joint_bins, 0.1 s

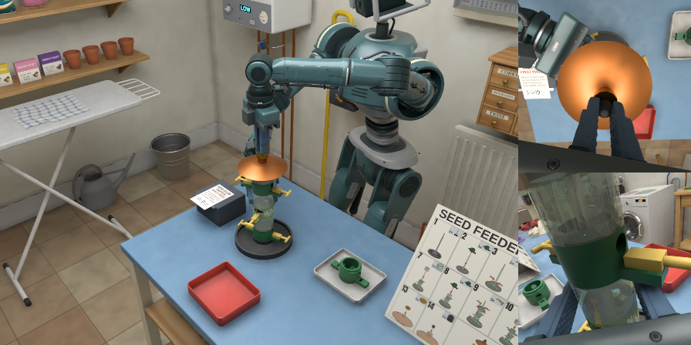R joints 62 -7 -77 53 -51 17 -73, 547 270 1047, 26 95 -18, 97 -26 0, 57. L joints 124 35 -121 70 -61 92 -146, 547 268 1207, -1 0 -100, -11 99 0, 14. Torso joints 484. Base. Camera 911 1218 1788, -29 -79 -54, -93 36 -2

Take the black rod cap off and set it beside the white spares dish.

128 128 128 127 128 129 127 113 129 127 129 125 129 131 127 0 128 128 128 128
